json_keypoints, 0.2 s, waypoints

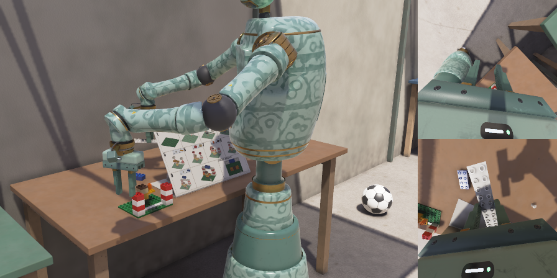R 476 -328 162, -1 1 -100, -17 -99 -1, 31. L 485 355 201, 0 0 -100, 92 -40 0, 34. Base. Camera 290 1527 692, -4 -96 -28, -100 4 -1
{"right": {"points": [476.9, -329.0, 281.8, 479.7, -302.5, 162.1, 471.3, -352.6, 161.6]}, "left": {"points": [485.6, 354.6, 321.3, 510.1, 344.1, 201.2, 460.6, 365.8, 201.3]}, "base": [0.0, 0.0, 0.000]}

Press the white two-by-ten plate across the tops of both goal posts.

{"right": {"points": [510.9, -296.0, 291.3, 513.0, -274.4, 171.5, 506.6, -315.4, 171.2]}, "left": {"points": [486.3, 354.8, 321.0, 510.6, 344.7, 200.9, 461.1, 366.2, 201.2]}, "base": [0.1, 0.4, 0.001]}
